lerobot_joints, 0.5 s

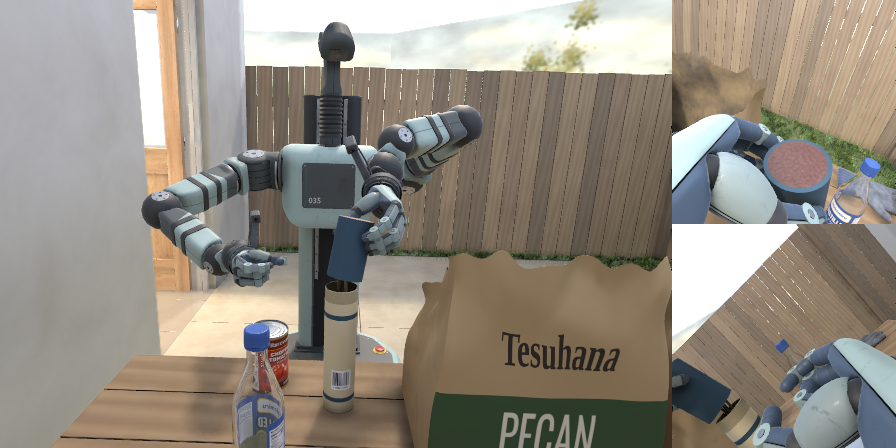R joints 72 42 80 100 -38 27 -23, 625 -61 184, 46 88 12, 88 -48 7, 8, tips 15 24 91, 15 54 91, 5 37 62, -8 34 55. L joints 121 21 60 85 37 28 37, 705 60 261, 61 -64 -46, -73 -69 -1, 45, tips 13 -8 105, 18 -66 105, 3 -66 105, -11 -62 102. Torso joints 460. Camera 1269 41 408, -97 -1 -23, -2 100 2
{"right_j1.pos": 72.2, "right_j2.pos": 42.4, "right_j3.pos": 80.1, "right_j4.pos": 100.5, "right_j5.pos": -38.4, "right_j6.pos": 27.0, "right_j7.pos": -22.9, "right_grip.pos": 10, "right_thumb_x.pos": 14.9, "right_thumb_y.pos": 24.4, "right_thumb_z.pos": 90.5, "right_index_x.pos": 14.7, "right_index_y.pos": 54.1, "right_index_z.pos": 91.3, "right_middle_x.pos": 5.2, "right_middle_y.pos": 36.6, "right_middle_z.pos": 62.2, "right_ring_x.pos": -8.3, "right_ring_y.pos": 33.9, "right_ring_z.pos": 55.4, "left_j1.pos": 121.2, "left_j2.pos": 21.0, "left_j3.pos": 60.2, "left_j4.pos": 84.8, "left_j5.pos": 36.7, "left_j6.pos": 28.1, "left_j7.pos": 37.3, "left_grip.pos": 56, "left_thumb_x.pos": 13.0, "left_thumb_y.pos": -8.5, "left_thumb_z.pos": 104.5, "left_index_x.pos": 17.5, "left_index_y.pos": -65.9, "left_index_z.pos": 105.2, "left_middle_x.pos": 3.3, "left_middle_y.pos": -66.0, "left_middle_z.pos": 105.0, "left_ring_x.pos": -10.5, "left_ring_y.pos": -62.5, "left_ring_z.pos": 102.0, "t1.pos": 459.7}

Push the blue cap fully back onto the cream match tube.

{"right_j1.pos": 72.3, "right_j2.pos": 42.5, "right_j3.pos": 80.1, "right_j4.pos": 100.5, "right_j5.pos": -38.4, "right_j6.pos": 27.0, "right_j7.pos": -22.9, "right_grip.pos": 11, "right_thumb_x.pos": 15.0, "right_thumb_y.pos": 24.0, "right_thumb_z.pos": 90.6, "right_index_x.pos": 14.6, "right_index_y.pos": 53.9, "right_index_z.pos": 91.2, "right_middle_x.pos": 5.2, "right_middle_y.pos": 37.0, "right_middle_z.pos": 62.2, "right_ring_x.pos": -8.2, "right_ring_y.pos": 33.9, "right_ring_z.pos": 55.5, "left_j1.pos": 121.1, "left_j2.pos": 21.0, "left_j3.pos": 60.2, "left_j4.pos": 84.9, "left_j5.pos": 36.6, "left_j6.pos": 28.2, "left_j7.pos": 37.4, "left_grip.pos": 38, "left_thumb_x.pos": 13.0, "left_thumb_y.pos": -45.5, "left_thumb_z.pos": 94.5, "left_index_x.pos": 16.8, "left_index_y.pos": -44.9, "left_index_z.pos": 100.2, "left_middle_x.pos": 3.9, "left_middle_y.pos": -53.2, "left_middle_z.pos": 101.2, "left_ring_x.pos": -10.4, "left_ring_y.pos": -57.8, "left_ring_z.pos": 101.1, "t1.pos": 459.7}
